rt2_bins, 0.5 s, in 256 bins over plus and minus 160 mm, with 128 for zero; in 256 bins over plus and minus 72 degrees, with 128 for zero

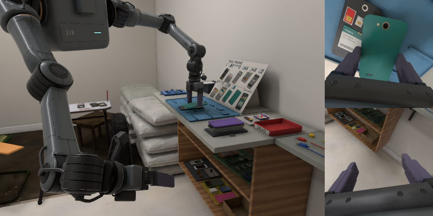R 592 -242 59, 14 84 -52, 92 8 37, 94. L 321 511 53, 0 0 -100, 93 -37 0, 75. Base. Camera 918 -653 412, -55 78 -28, 82 57 -3

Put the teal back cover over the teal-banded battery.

0 128 128 128 128 128 128 0 118 139 120 128 128 99 65 128 128 128
